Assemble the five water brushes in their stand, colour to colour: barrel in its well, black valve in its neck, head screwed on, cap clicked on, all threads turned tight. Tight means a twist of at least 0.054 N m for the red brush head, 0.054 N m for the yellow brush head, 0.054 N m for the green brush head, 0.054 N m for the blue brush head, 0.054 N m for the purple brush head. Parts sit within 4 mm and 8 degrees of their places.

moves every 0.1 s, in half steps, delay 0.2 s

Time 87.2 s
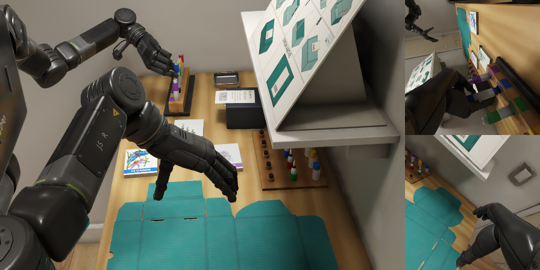C532 R494630424500600500600500509096t515488623i521606624m504606625r487607622l472604602e449593345 L475668615583555498503499600006t515469624i515439625m507456567r490459559l478459554e388644585

L499508498
L499508498
L501510498
L501510498
L499508498
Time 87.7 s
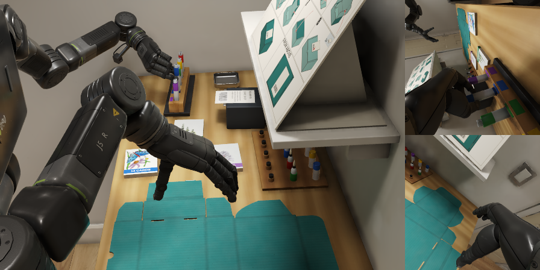C532 R494630424500600500600500509096t515488623i521606624m504606625r487607622l472604602e449593345 L474671615583555497503500600006t515468624i515438625m507456567r490459559l478459554e389644584

L499506498
L499508498
L501508498
L502508499
L500508500
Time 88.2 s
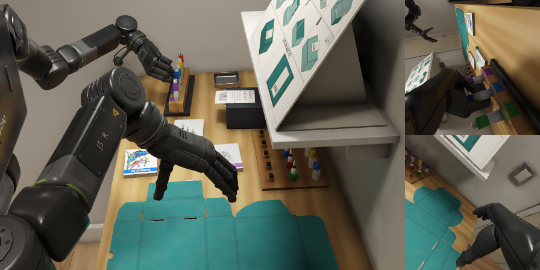C532 R494630424500600500600500509096t515488623i521606624m504606625r487607622l472604602e449593345 L474674615583555497503500600006t515468624i515438625m507456567r490459559l478459554e389645583

L499508498
L499508498
L499508498t500497499i500503499
Lt500499500i500501500
L501500498t500501500i500499500
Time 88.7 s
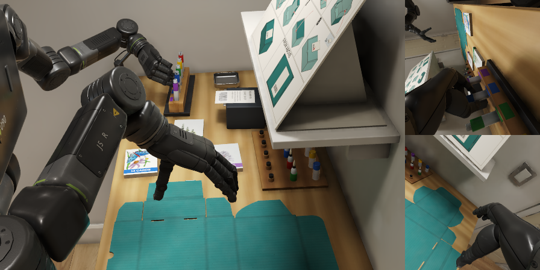C532 R494630424500600500600500509096t515488623i521606624m504606625r487607622l472604602e449593345 L474676615583555497503500600006t515468624i515438625m507456567r490459559l478459554e390645583

Lt500502500i500499500
Lt500502500i500498500
Lt501503500i500497500
Li500496500m500500501r500500501
Lt500503500m500500502r500501503l500501502
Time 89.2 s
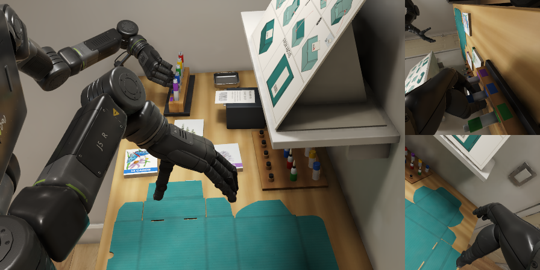C532 R494630424500600500600500509096t515488623i521606624m504606625r487607622l472604602e449593345 L475677615583555497503500600009t515471624i515436626m507456567r490459559l478459554e390645583

Lr500501505l500501504
Lm500500502
Lm499500502l501501503
Lr500500502l501500502
Lm500500502
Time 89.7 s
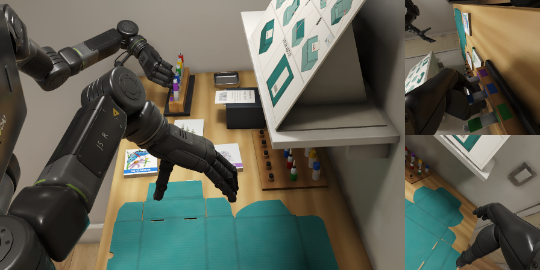C532 R494630424500600500600500509096t515488623i521606624m504606625r487607622l472604602e449593345 L475677615583555497503500600014t515474624i515433626m507456569r490460564l478460557e390645583

Lm500500502l500500501
Lm500500502
Lm500500502
L499496498m500500502
L483484492497498503500
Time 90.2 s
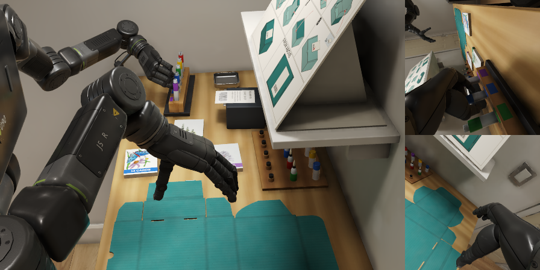C532 R494630424500600500600500509096t515488623i521606624m504606625r487607622l472604602e449593345 L475677615583555497503500600014t515474624i515432626m506456572r490460566l479461559e390645583

L462470484492496508500e454502498
L456460469485492515500e443504495
L461456457479488522500
L477458448477484527500
L493462446477484529500
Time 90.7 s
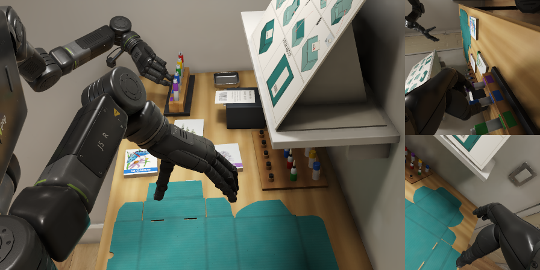C532 R494630424500600500600500509096t515488623i521606624m504606625r487607622l472604602e449593345 L467671611579562496499508600014t515474624i515432626m506456574r490460566l478461560e380646582

L509468443479486529500
L519472443481486530500t500499500i500501500
L529474440482484532500
L536476438482484532500
L542476436484484532500
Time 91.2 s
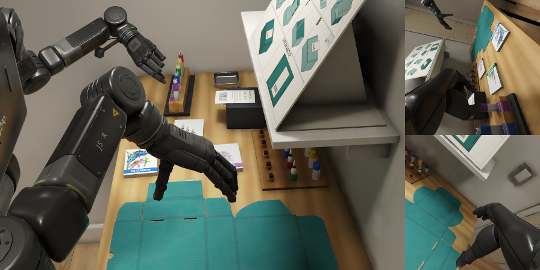C532 R494630424500600500600500509096t515488623i521606624m504606625r487607622l472604602e449593345 L466664598562578493482522596014t515474624i515432626m506456574r490460566l478461560e376646581

L549478436486482531500
L550482436486480531500
L554484433488480530500
L556486432492478529500
L559488429494476529500
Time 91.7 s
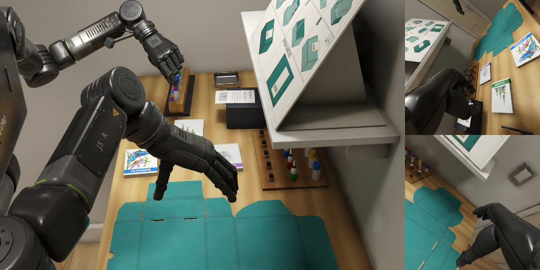C532 R494630424500600500600500509096t515488623i521606624m504606625r487607622l472604602e449593345 L478659580536593489458526587013t516473624i515433626m506456574r490460566l478461560e386642586

L560492427496474528500
L560496427497472528500
L559498429501470525500
L559500429502468522500i500501500
L560504427504468522500t500497499i500505499
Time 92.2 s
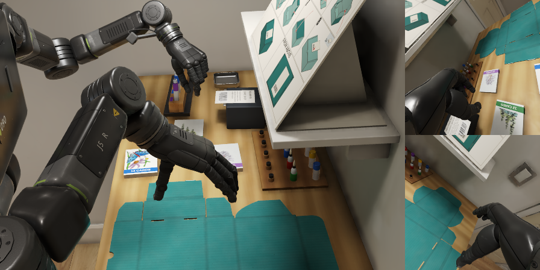C532 R494630424500600500600500509096t515488623i521606624m504606625r487607622l472604602e449593345 L492658562513599491434515574013t516473624i515433626m506456574r490460566l478461560e403640586

L562508424506466521500t500499500i500501500
L560510425507466517500
L560510425508464512500
L560514425506462507500
L561518422505462503500
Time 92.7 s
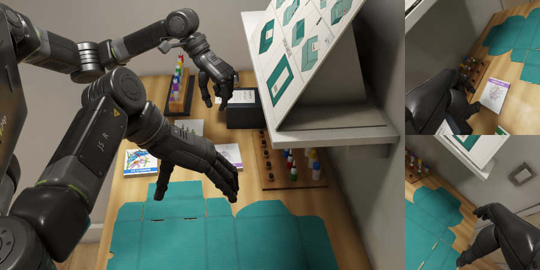C532 R494631424500600500600500509096t515488623i521606624m504606625r487607622l472604602e449593345 L506660545497600497416499554011t516472624i516435625m506456574r490460566l478461560e420641578

L557520424503462495500
L554522427503464487500
L549526432500466479500
L547528439499468475500
L541528447499472473500
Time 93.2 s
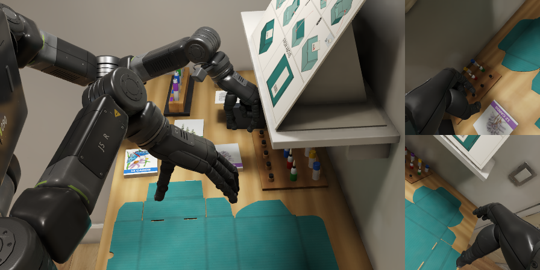C532 R494631424500600500600500509096t515488623i521606624m504606625r487607622l472604602e449593345 L524665524499600500402499520011t515472624i516434626m506456574r490460566l478461560e435647559

L538528452498476471500
L534528465499482475500
L528524475499488482500
L516516489499494490500
hold
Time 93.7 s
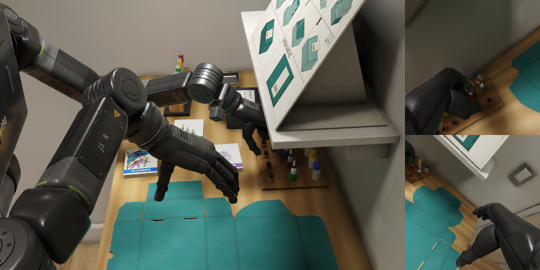C532 R494631424500600500600500509096t515488623i521606624m504606625r487607622l472604602e449593345 L534672512519598500402519500011t515472624i516434626m506456574r490460566l478461560e435653548

L499498502501500498500
hold
hold
hold
hold
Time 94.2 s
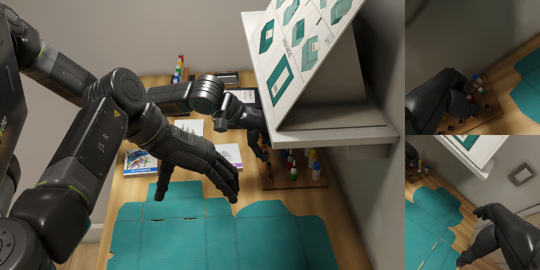C532 R494631424500600500600500509096t515488623i521606624m504606625r487607622l472604602e449593345 L537674510524597501403524497011t515472624i516434626m506456574r490460566l478461560e435654546

L497498503
hold
L497498503
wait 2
L499516502498500509500
L501534502497500519500
L502544501498500523500
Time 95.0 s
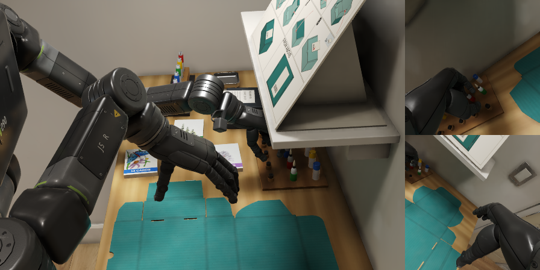C532 R494631424500600500600500509096t515488623i521606624m504606625r487607622l472604602e449593345 L537675510523597501403523497011t515472624i516434626m506456574r490460566l478461560e435655546

L504544501500500523500
L502542501500500521500
L502536499499500519500
L500522500
L499506502501500504500
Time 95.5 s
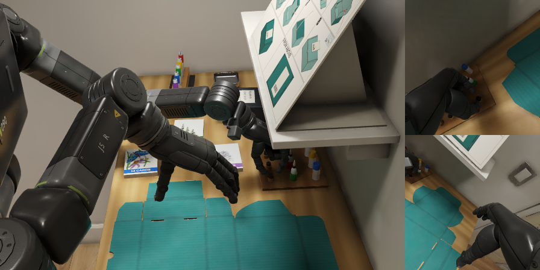C532 R494631424500600500600500509096t515488623i521606624m504606625r487607622l472604602e449593345 L537686511503600500400503497011t515472624i516434626m506456574r490460566l478461560e439652543

hold
L498496501t500498500i500503500
Lt500496500i500505500
Li500506500
Lt499496500i500506500
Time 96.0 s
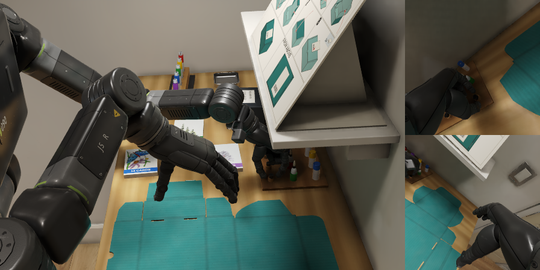C532 R494631424500600500600500509096t515488623i521606624m504606625r487607622l472604602e449593345 L537688511500600500400500497009t516470624i516437626m506456574r490460566l478461560e441651541

Lt499496500i500506500
hold
Lt500496500i500502499
Lt501497499i501506498
Lt501494498i502510497m500500497r500499498l501500498
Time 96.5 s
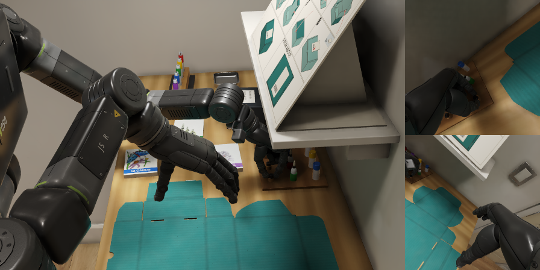C532 R494631424500600500600500509096t515488623i521606624m504606625r487607622l472604602e449593345 L537688510500600500400500497002t515466624i516442626m506456574r490460566l478461560e441651541

Lr500500497
Lt500493498m500500497l501500497
Lm500500497r500500497
Lt501493498m500500497r500500497l500500498
Lm500500497l500500498
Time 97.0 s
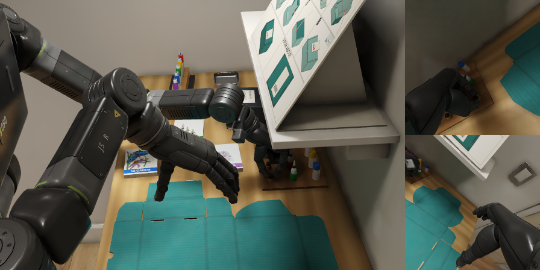C532 R494631424500600500600500509096t515488623i521606624m504606625r487607622l472604602e449593345 L537688510500600500400500497001t515466624i516443626m506456570r490460563l479461557e441651541

Lm500500497r500500497l500500498
hold
L496492501499500496500m500500497r500499498l500499498
L496478501500500492500
L492466502499500490500
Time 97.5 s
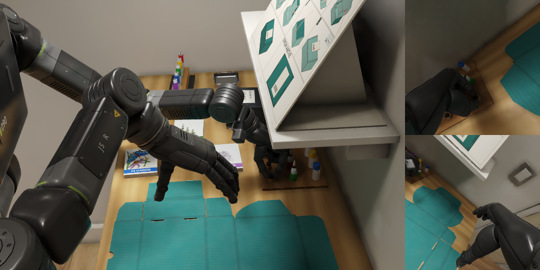C532 R494631424500600500600500509096t515488623i521606624m504606625r487607622l472604602e449593345 L537688510500600500400500497001t515466624i516443626m506456566r490460559l479461554e441651541

L485460506499500488500r500499499l500499499
L473462522498498492500
L459464545494494502500
L449468570492490508500
L445474584491488511500
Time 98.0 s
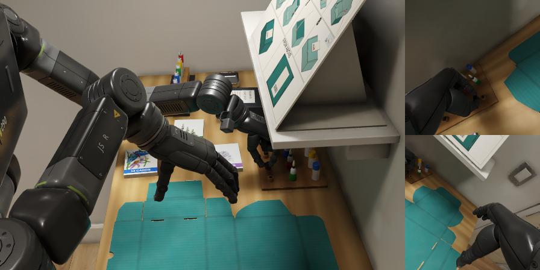C532 R494631424500600500600500509096t515488623i521606624m504606625r487607622l472604602e449593345 L532679515507600498400507495001t515466624i517444626m506456565r490458558l478459552e435653548

L443474591492488508500
L441474593491488505500
L441474593492486502500
L441474592494484500500
L439474592496484499500
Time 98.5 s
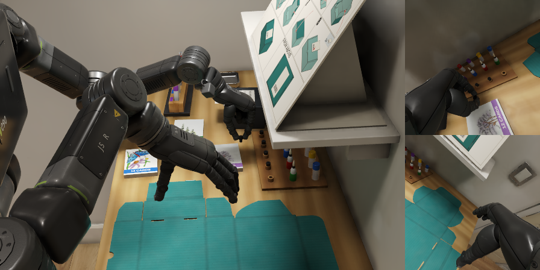C532 R494631424500600500600500509096t515488623i521606624m504606625r487607622l472604602e449593345 L519673535502600491401501485001t515466624i517444626m506456565r490458558l478459552e426653560

L439476592498486499500
L441476592499486498500
L441478592499484498500
L440478590502484499500
L440478590505484503500
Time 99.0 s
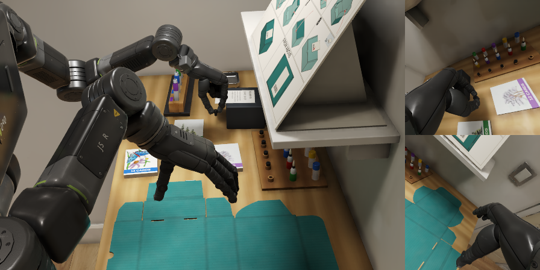C532 R494631424500600500600500509096t515488623i521606624m504606625r487607622l472604602e449593345 L503667559506599489404502471001t515466624i517444626m506456565r490458558l478459552e409651574

L442478589505484505500
L443478591507484504500
L444478589507484504500
L445478584508486506500t502493498i500507497r500499500
L449482577506486507500
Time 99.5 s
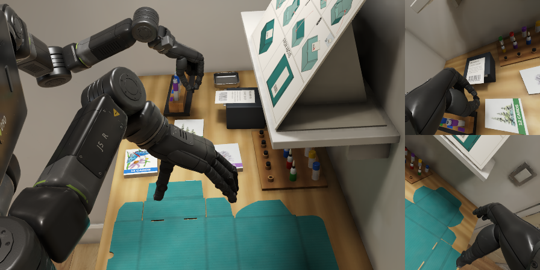C532 R494630424500600500600500509096t515488623i521606624m504606625r487607622l472604602e449593345 L488662583505600494409502458001t515466624i517444626m506456565r490458558l478459552e392644584

L456488566506488507500
L467498553505490505500
L477508538503494503500
L486512523501496504500
hold
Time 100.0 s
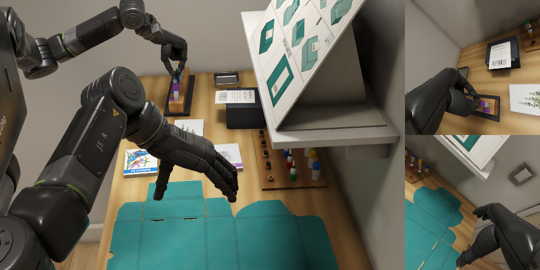C532 R494630424500600500600500509096t515488623i521606624m504606625r487607622l472604602e449593345 L476660602501600499415500448001t516466624i516444625m506456565r490458558l478459552e381640587

hold
L501498498502500499500
hold
hold
hold
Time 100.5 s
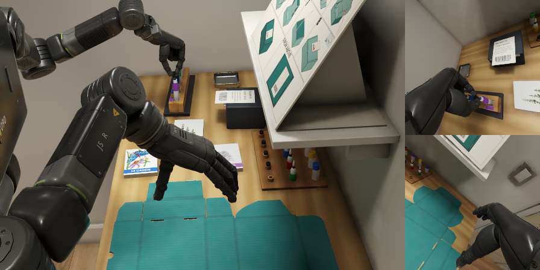C532 R494630424500600500600500509096t515488623i521606624m504606625r487607622l472604602e449593345 L475661603500600500415500447001t516466624i516444625m506456565r490458558l478459552e381640587

hold
L501498498
L503498495
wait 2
Lt499493498i501507498
hold
L500498500
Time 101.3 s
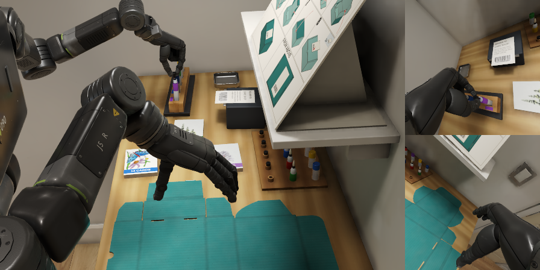C532 R494630424500600500600500509096t515488623i521606624m504606625r487607622l472604602e449593345 L476661603500600500415500447001t516466624i516444625m506456565r490458558l478459552e381640587

L501502502
L501504504
L502508501
L502508499
L499508498
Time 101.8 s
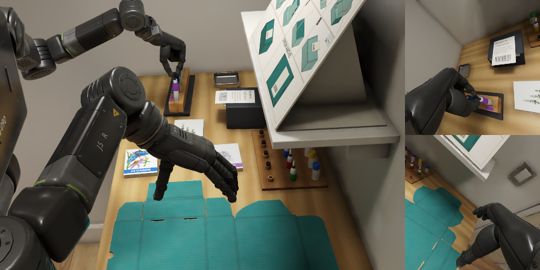C532 R494630424500600500600500509096t515488623i521606624m504606625r487607622l472604602e449593345 L476662603500600500415500447001t515466624i516443626m506456565r490458558l478459552e381640587

L499508498
L499508498
L499508498t500495498i501506498
Lt500498500i500502500
L502502499t500501500i500499500
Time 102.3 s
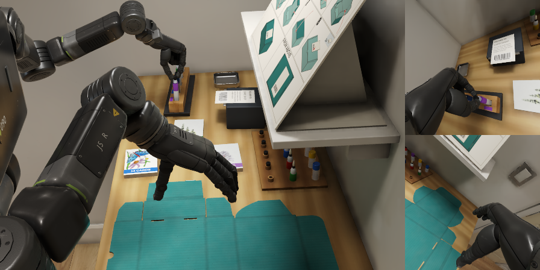C532 R494630424500600500600500509096t515488623i521606624m504606625r487607622l472604602e449593345 L476664603500600500415500447001t515466624i516443626m506456565r490458558l478459552e380641586

Lt500501500i500499500
Lt500502500i500498500
Lt500502500i500497500
Lt500504500i499496500
Lt500503500i499495500m500500502r500500502l500500502
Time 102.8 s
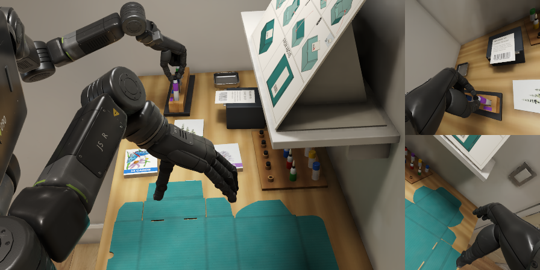C532 R494630424500600500600500509096t515488623i521606624m504606625r487607622l472604602e449593345 L476665603500600500415500447004t515468624i516441626m506456564r490458558l478459552e381641586

Lt500501500r500500504l500500503
Lm500501507l500500503
Lr500502506l501502504
Lm500499504r500502504
Li500500499m500500502r500502503l501501503
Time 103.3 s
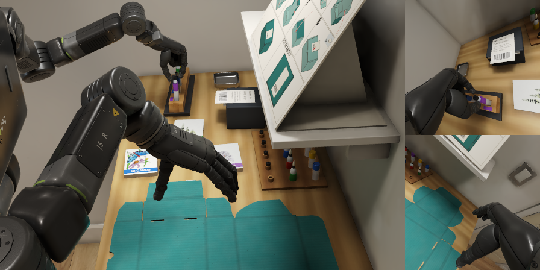C532 R494630424500600500600500509096t515488623i521606624m504606625r487607622l472604602e449593345 L476665603500600500415500447009t515471624i515436626m507457569r490458561l478459555e381641586

Lm500500502r500500502l500500502
Lm500500502
Lm500500502
L506490490
L514480475498502499500
L531478456496504495500
L546490435496508493500
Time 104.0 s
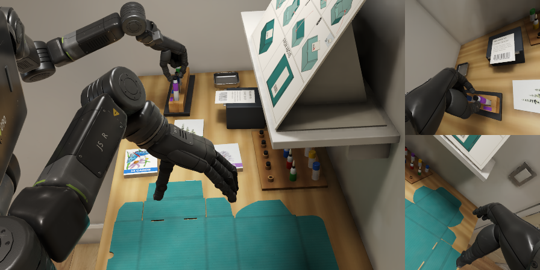C532 R494630424500600500600500509096t515488623i521606624m504606625r487607622l472604602e449593345 L476664603500600500415500447009t515470624i515436625m507457574r490460566l479461559e381641586

L555500422496508493500
L559506415495508491500
L559504415495508491500
L560506412495510491500
L560506412498510492500t500501500
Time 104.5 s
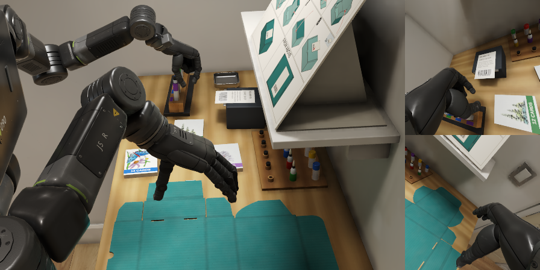C532 R494630424500600500600500509096t515488623i521606624m504606625r487607622l472604602e449593345 L489663584506600496412504453009t515470624i515436625m507457574r490460566l479461559e393645583

L559508415498510492500
L561508414500510494500
L561508414500510494500
L561510414503510495500i500499500
L561512414505512495500
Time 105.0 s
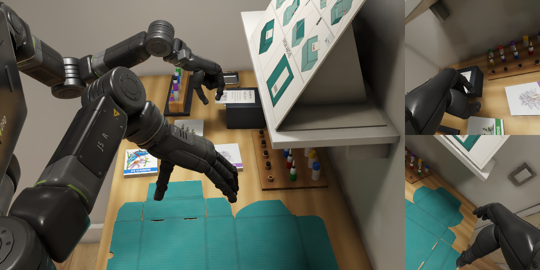C532 R494630424500600500600500509096t515488623i521606624m504606625r487607622l472604602e449593345 L504665564511599493409508460010t515471624i515436625m507457574r490460566l479461559e406651575

L559512415507512494500
L558510417507510494500
L558510417506510492500
L556512420506512490500
L551512430506510490500
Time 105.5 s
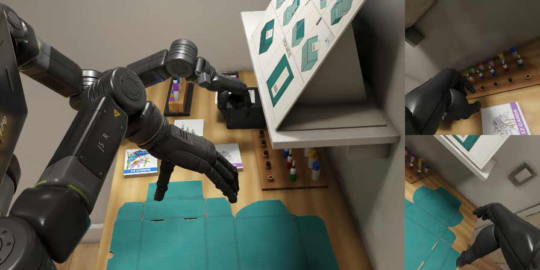C532 R494631424500600500600500509096t515488623i521606624m504606625r487607622l472604602e449593345 L520668542515599496406513470010t515471624i515435625m507457574r490460566l479461559e422654562

L544512442506508490500
L536512457504506491500
L530514473502504493500
L520512488501502496500
L509506495
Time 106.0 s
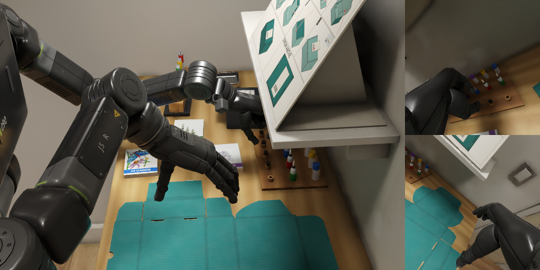C532 R494631424500600500600500509096t515488623i521606624m504606625r487607622l472604602e449593345 L534672525522597500405522479010t515471624i515435625m507457574r490460566l479461559e431655550

hold
hold
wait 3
L495498504
hold
hold
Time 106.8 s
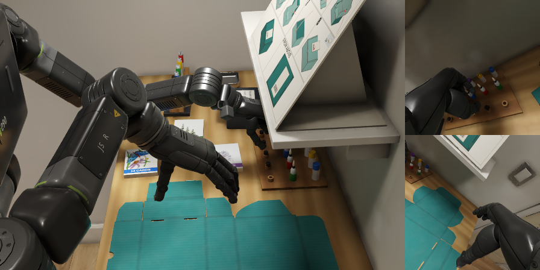C532 R494631424500600500600500509096t515488623i521606624m504606625r487607622l472604602e449593345 L537674523524597500405524479010t515471624i515435625m507457574r490460566l479461559e432655549

hold
L499510502500500506500
L501524502499500513500
L500532500500500516500
L502534499501500518500
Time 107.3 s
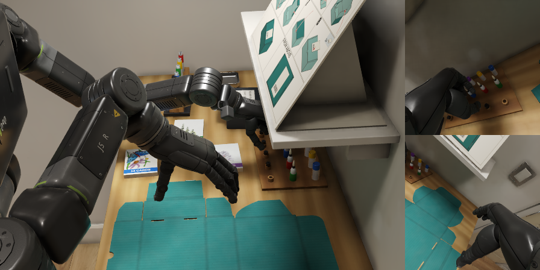C532 R494631424500600500600500509096t515488623i521606624m504606625r487607622l472604602e449593345 L536675523521598500404521479010t515471624i515435625m507457574r490460566l479461559e432655549

L502534499499500519500e519486495
L502534499499500517500
L501530502500500515500
L501526502500500515500
L500514500
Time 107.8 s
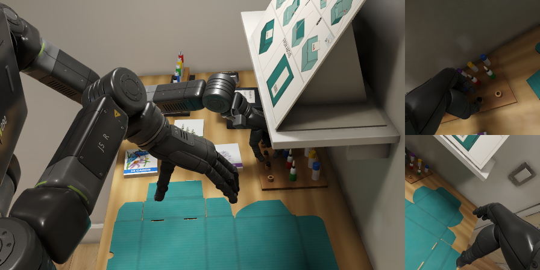C532 R494631424500600500600500509096t515488623i521606624m504606625r487607622l472604602e449593345 L536685523505600500402505479010t515471624i515435625m507457574r490460566l479461559e437653547

hold
hold
L497498503t500497500i500501500
Lt500495500i500504500
hold
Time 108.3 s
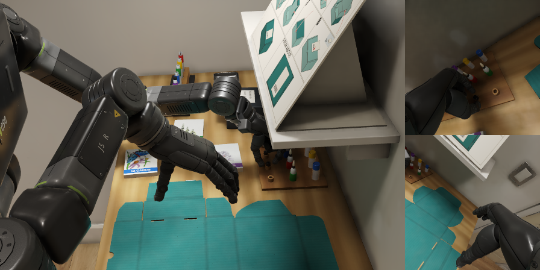C532 R494631424500600500600500509096t515488623i521606624m504606625r487607622l472604602e449593345 L536688523500600500402500479010t515471624i515435625m507457574r490460566l479461559e439652545

Lt500496500i500504500
Lt500496500i501504500
Lt500496500i501504500
Li501504500
Lt500497499i500503499m500500499r500500499
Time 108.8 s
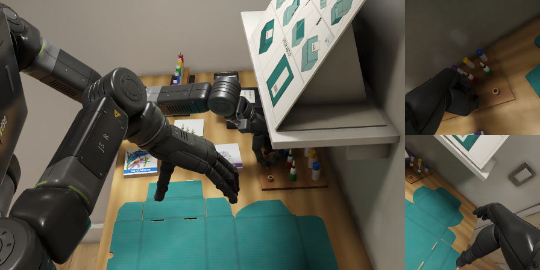C532 R494631424500600500600500509096t515488623i521606624m504606625r487607622l472604602e449593345 L536688523500600500402500479001t515465624i516440625m507457574r490460566l479461559e439652545

Lt501493498i501506498m500500497r500500497l500500498
Ll501500497
Lt501492498i501507498m500500497r500500497
Lm500500497r500500497l501499498
Lm500500497l500500498
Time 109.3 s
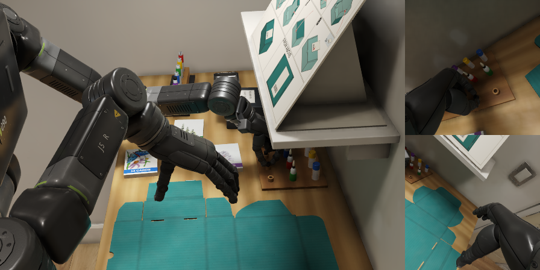C532 R494631424500600500600500509096t515488623i521606624m504606625r487607622l472604602e449593345 L536688523500600500402500479000t515464624i516441625m507457572r490460564l479461557e439652545

Lm500500497r500500497l500500498
hold
Lm500500497r500499497l500499498
L498490501499500498500
L496478501500500494500
L492466502501500489500m500499498r499499499l500499499
